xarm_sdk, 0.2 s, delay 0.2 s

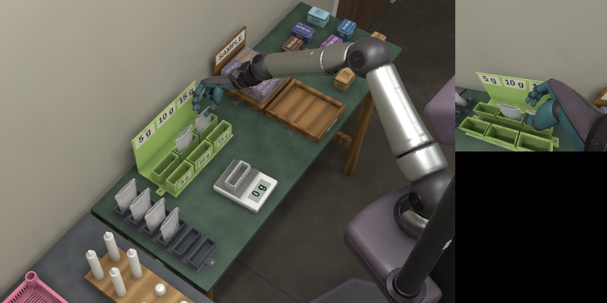R 707 264 152, -19 58 -79, 94 35 3, 22, tips 15 28 124, 24 65 126, 7 65 125, -10 41 63, -21 39 57. Base. Camera -320 757 1497, 51 -29 -81, -49 -87 0
arm.set_servo_cartesian([707.1, 263.8, 151.5, 178.0, -37.9, 111.6])
arm.set_gripper_position(191)
arm.move_thumb(14.7, 28.4, 124.5)
arm.move_index(23.8, 64.9, 125.8)
arm.move_middle(6.6, 65.1, 125.4)
arm.move_ring(-9.8, 41.1, 63.3)
arm.move_little(-21.1, 39.0, 56.8)
base.move(0.0, 0.0, 0.0)

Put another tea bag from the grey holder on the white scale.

arm.set_servo_cartesian([627.7, 335.6, 163.0, 178.6, -37.5, 111.9])
arm.set_gripper_position(187)
arm.move_thumb(14.7, 28.2, 124.4)
arm.move_index(24.4, 65.3, 125.8)
arm.move_middle(6.6, 65.5, 125.5)
arm.move_ring(-9.8, 40.9, 64.9)
arm.move_little(-21.2, 39.0, 59.1)
base.move(-0.2, 0.0, 0.0)
